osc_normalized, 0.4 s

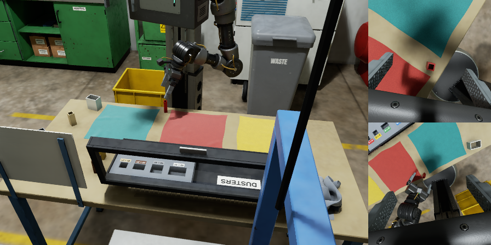R 457 23 552, 0 0 -100, 0 -100 0, 110. L 300 106 132, 26 -33 -91, -81 -59 -2, 110. Base. Camera 1406 744 884, -72 -35 -60, -44 90 0

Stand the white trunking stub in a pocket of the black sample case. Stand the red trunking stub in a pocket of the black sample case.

[0.000, 0.000, 0.000, 0.000, 0.000, 0.000, -1.00, -0.021, -0.036, 0.009, -0.013, 0.017, -0.028, -1.00, 0.000, 0.000, 0.000]
